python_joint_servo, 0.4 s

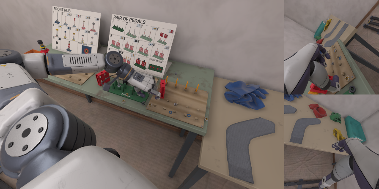R joints 62 101 -41 120 -89 71 -156, 425 -440 254, 0 0 -100, 100 0 0, 96, tips 15 -12 123, 21 106 124, 4 106 125, -13 107 122, -28 104 102. L joints 106 99 -121 115 134 -42 -88, 421 347 76, 34 -20 -92, -28 91 -30, 33, tips 16 -13 113, 16 -79 111, 7 -43 74, -10 -40 66, -22 -39 59. Torso joints 678. Base. Head 47 46. Camera 104 60 535, 47 51 -72, 74 -68 0
right.servo_j([1.083, 1.760, -0.722, 2.100, -1.559, 1.245, -2.719])
right.gripper.move(0.096)
right.move_thumb(0.015, -0.012, 0.123)
right.move_index(0.021, 0.106, 0.124)
right.move_middle(0.004, 0.106, 0.125)
right.move_ring(-0.013, 0.107, 0.122)
right.move_little(-0.028, 0.104, 0.102)
left.servo_j([1.846, 1.730, -2.110, 2.015, 2.339, -0.736, -1.532])
left.gripper.move(0.033)
left.move_thumb(0.016, -0.013, 0.113)
left.move_index(0.016, -0.079, 0.111)
left.move_middle(0.007, -0.043, 0.074)
left.move_ring(-0.010, -0.040, 0.066)
left.move_little(-0.022, -0.039, 0.059)
torso.move(0.678)
base.move(0.000, 0.000, 0.000)
head.move(0.828, 0.800)

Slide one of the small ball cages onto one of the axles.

right.servo_j([1.083, 1.759, -0.722, 2.100, -1.560, 1.246, -2.718])
left.servo_j([1.768, 1.840, -1.962, 2.027, 2.115, -0.834, -1.204])
left.gripper.move(0.010)
left.move_thumb(0.017, -0.027, 0.105)
left.move_index(0.018, -0.066, 0.106)
left.move_middle(0.007, -0.043, 0.073)
left.move_ring(-0.010, -0.040, 0.065)
left.move_little(-0.021, -0.039, 0.059)
